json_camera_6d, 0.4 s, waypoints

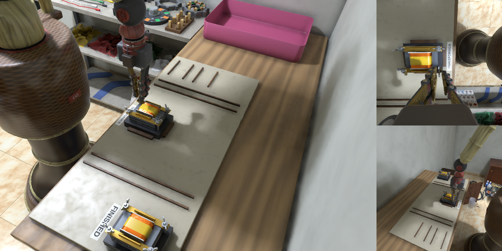R -160 -109 916, -4 69 72, -92 -31 25, 14. Base. Camera 692, 4 -69 -72
{"arm": {"position": [-0.160, -0.109, 0.916], "rotation": [-0.392, 0.654, -0.647, -0.919, -0.305, 0.248], "gripper": 0.014}, "base": [0.000, 0.000, 0.000]}

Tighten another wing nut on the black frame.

{"arm": {"position": [-0.160, -0.113, 0.911], "rotation": [-0.377, 0.657, -0.653, -0.925, -0.297, 0.236], "gripper": 0.014}, "base": [0.000, 0.000, 0.000]}
